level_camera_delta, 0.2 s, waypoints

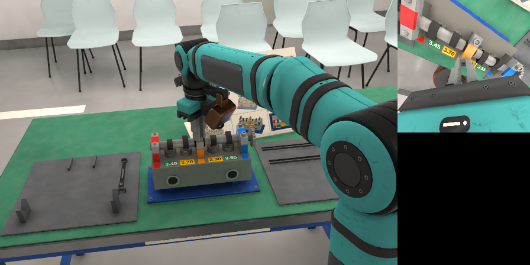R -25 540 852, 0 100 0, 67 0 75, 12. Camera 1500, -3 53 85, 100 5 0

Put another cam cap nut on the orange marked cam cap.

R501499500500513500488
